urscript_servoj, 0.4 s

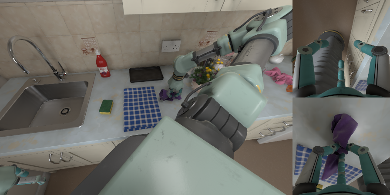R joints 22 108 -59 123 97 -58 -97, 243 -528 966, 4 -4 -100, -73 68 -5, 8, tips 0 -13 146, 10 6 144, -10 7 145. L joints 106 44 -123 124 -114 77 50, 403 210 1000, 0 0 -100, 99 -10 0, 73, tips 0 45 146, 39 -22 146, -39 -22 147. Torso joints 465. Base. Head -50 50. Camera 74 -60 1496, 41 -49 -77, -77 -64 0
servoj([0.3828, 1.8917, -1.0285, 2.1490, 1.6960, -1.0130, -1.6926]) # right
rq_move(240) # right
set_thumb([0.000, -0.013, 0.146]) # right
set_index([0.010, 0.006, 0.144]) # right
set_middle([-0.010, 0.007, 0.145]) # right
servoj([1.8528, 0.7656, -2.1445, 2.1664, -1.9937, 1.3515, 0.8683]) # left
rq_move(123) # left
set_thumb([0.000, 0.045, 0.146]) # left
set_index([0.039, -0.022, 0.146]) # left
set_middle([-0.039, -0.022, 0.147]) # left
set_torso([0.465])
set_base([0.000, 0.000, 0.0000])
set_head([-0.8728, 0.8736])

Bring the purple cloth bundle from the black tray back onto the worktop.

servoj([0.3646, 1.8327, -0.9391, 2.1564, 1.7085, -1.1128, -1.6315]) # right
rq_move(255) # right
set_thumb([0.000, -0.009, 0.144]) # right
set_index([0.009, 0.005, 0.144]) # right
set_middle([-0.009, 0.005, 0.144]) # right
servoj([1.8534, 0.7658, -2.1446, 2.1683, -1.9947, 1.3519, 0.8699]) # left
rq_move(122) # left
set_base([-0.004, -0.007, -0.0225])
set_head([-0.8708, 0.8739])
